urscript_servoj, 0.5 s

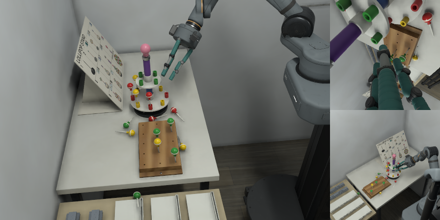R joints 70 -50 40 109 66 54 -65, 595 -101 185, 49 58 -65, -38 -53 -76, 30. Torso joints 782. Base. Camera 522 1007 906, 6 -77 -63, -100 -4 -4
servoj([1.2281, -0.8746, 0.6900, 1.9043, 1.1524, 0.9437, -1.1320])
rq_move(195)
set_torso([0.782])
set_base([0.000, 0.000, 0.0000])

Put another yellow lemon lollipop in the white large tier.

servoj([0.6925, -0.6440, 0.6037, 1.8728, 0.7430, 0.5820, -0.1296])
